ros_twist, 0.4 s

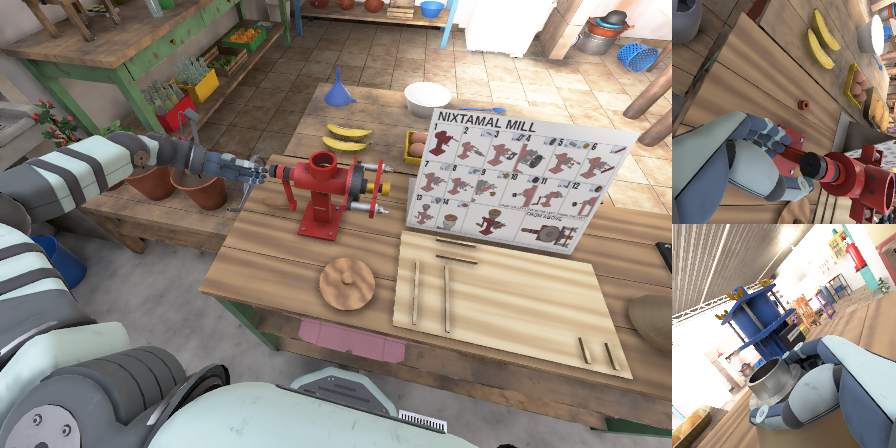R 427 -644 91, 98 18 -1, 18 -98 7, 55, tips 13 4 105, 18 66 105, 4 77 105, -11 83 102. L 538 302 168, 1 -100 0, -53 -1 85, 44, tips 13 -11 105, 17 -68 105, 3 -68 105, -11 -68 102. Base. Camera 125 15 607, 56 13 -82, 23 -97 0

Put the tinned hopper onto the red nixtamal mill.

right_twist: {linear: {x: -0.039, y: 0.069, z: 0.189}, angular: {x: 0.14, y: -0.11, z: 0.06}}
right_gripper: {position: 0.040}
right_thumb: {thumb_x: 0.000, thumb_y: 0.000, thumb_z: 0.000}
right_index: {index_x: 0.000, index_y: 0.000, index_z: 0.000}
right_middle: {middle_x: 0.000, middle_y: 0.000, middle_z: 0.000}
right_ring: {ring_x: 0.000, ring_y: 0.000, ring_z: 0.000}
left_twist: {linear: {x: -0.002, y: -0.001, z: 0.001}, angular: {x: 0.00, y: 0.00, z: 0.00}}
left_gripper: {position: 0.044}
left_thumb: {thumb_x: 0.000, thumb_y: 0.000, thumb_z: 0.000}
left_index: {index_x: 0.000, index_y: 0.000, index_z: 0.000}
left_middle: {middle_x: 0.000, middle_y: 0.000, middle_z: 0.000}
left_ring: {ring_x: 0.000, ring_y: 0.000, ring_z: 0.000}
cmd_vel: {linear: {x: 0.000, y: 0.000}, angular: {z: 0.000}}
